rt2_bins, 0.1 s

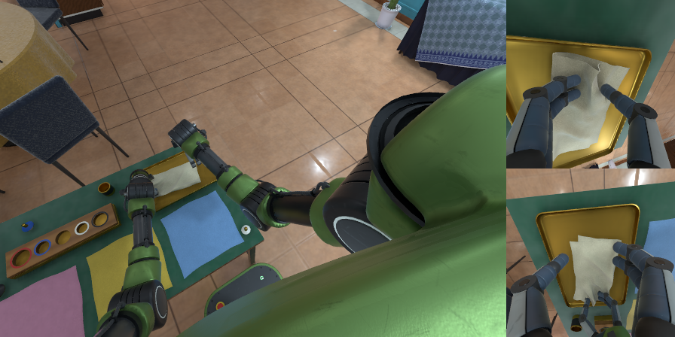R 662 -92 108, 0 0 -100, -100 1 0, 64, tips 0 -41 145, 12 40 147, -12 40 147. L 670 114 32, 31 0 -95, 95 -1 31, 28, tips 0 23 146, 12 -22 147, -12 -22 147. Base. Head -32 60. Camera 91 -35 902, 42 -27 -87, -53 -85 0

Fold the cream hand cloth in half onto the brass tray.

0 128 128 128 128 128 128 124 128 128 128 128 128 128 128 128 128 130 130 128 128 124 128 197 128 128 128 128 128 128 128 128 128 128 128 128 128 128
